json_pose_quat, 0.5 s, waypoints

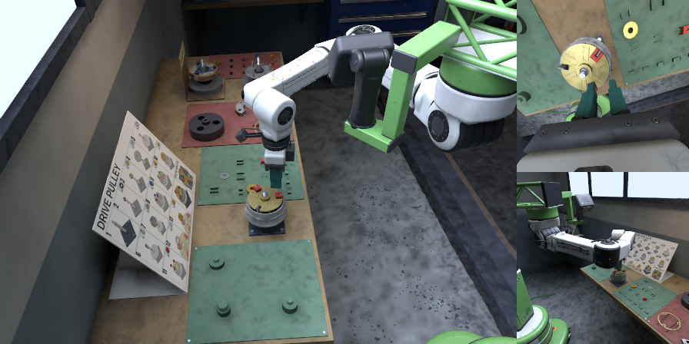R 676 182 134, 0 0 -100, 64 -76 0, 24. Base. Camera 109 757 914, 54 -49 -68, -70 -72 -4
{"arm": {"position": [0.676, 0.182, 0.134], "rotation": [0.000, 0.939, 0.343, 0.001], "gripper": 0.024}, "base": [0.000, 0.000, 0.000]}

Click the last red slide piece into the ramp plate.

{"arm": {"position": [0.782, 0.110, 0.118], "rotation": [-0.001, 0.998, -0.061, -0.002], "gripper": 0.028}}
